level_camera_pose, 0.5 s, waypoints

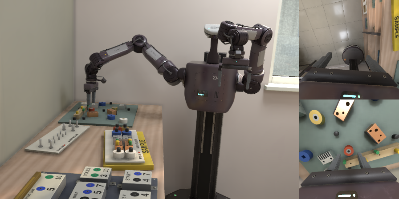R -341 486 2005, 0 100 0, -28 0 -96, 53. L 383 242 1442, 0 100 0, -96 0 28, 110. Base. Camera 560, 1 22 98, 100 -5 0
R415622751500600500472500404053 L596560610500600500404500528110 B500500500

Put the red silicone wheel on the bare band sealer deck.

R416633751500600500472500404053
